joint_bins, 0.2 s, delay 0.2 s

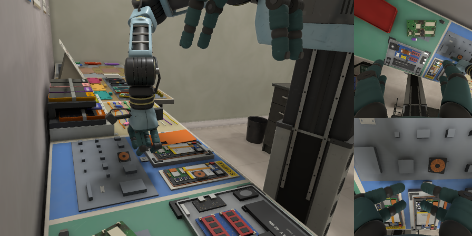R joints 60 66 -101 110 -113 62 -18, 348 -279 43, -8 2 -100, -36 -93 1, 25, tips 19 -20 109, 19 20 109, -19 21 109, -19 -20 109. L joints 89 19 -76 93 -90 103 -16, 449 22 350, 0 0 -100, 0 -100 0, 112, tips 19 66 131, 19 -66 131, -19 -66 131, -19 66 131. Torso joints 810. Base. Camera 726 201 356, -68 -66 -32, -71 70 7

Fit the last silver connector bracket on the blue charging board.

129 99 135 80 150 140 104 56 128 128 128 128 128 128 128 128 128 128 128 128 128 128 128 128 128 128 128 255 128 128 128 128 128 128 128 128 128 128 128 128 128 128 128 128
